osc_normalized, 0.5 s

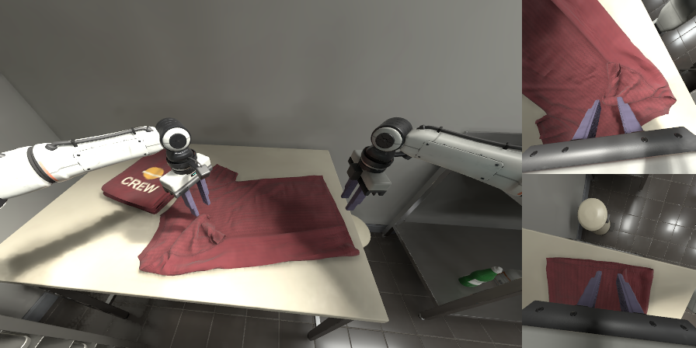R 519 -287 109, 9 0 -100, -100 0 -9, 36. L 500 194 106, 0 0 -100, -86 51 0, 40. Base. Head 0 42. Camera 154 0 559, 74 0 -67, 0 -100 0

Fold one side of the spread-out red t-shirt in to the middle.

[0.000, 0.000, 0.000, 0.000, 0.000, 0.000, 0.44, -0.160, -0.103, -0.132, 0.002, -0.002, -0.481, 0.43, 0.000, 0.000, 0.000, 0.000, 0.000]
